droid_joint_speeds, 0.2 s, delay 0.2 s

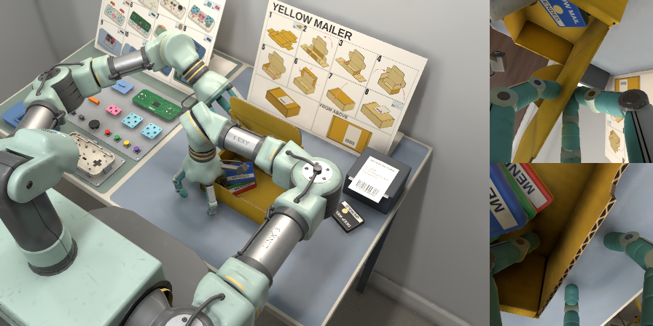R joints 87 5 -93 97 -123 104 62, 414 63 20, -6 1 -100, -100 6 6, 78, tips 0 -47 146, 41 23 146, -41 24 146. L joints 75 36 -67 84 -84 76 73, 564 50 144, 0 -82 -57, 55 47 -69, 8, tips 0 12 142, 19 -10 142, 3 1 141. Torso joints 293. Base. Camera -108 -425 1015, 52 36 -78, 57 -82 0

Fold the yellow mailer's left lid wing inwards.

[0.00, 0.00, 0.00, 0.00, 0.00, 0.00, 0.00, 0.42, 0.000, 0.000, 0.000, 0.000, 0.000, 0.000, 0.000, 0.000, 0.000, 0.00, 0.00, 0.00, 0.00, 0.00, 0.00, 0.00, 0.90, 0.000, -0.046, -0.016, -0.062, 0.035, -0.017, 0.053, 0.034, -0.035, 0.000, 0.000, 0.000, 0.00]
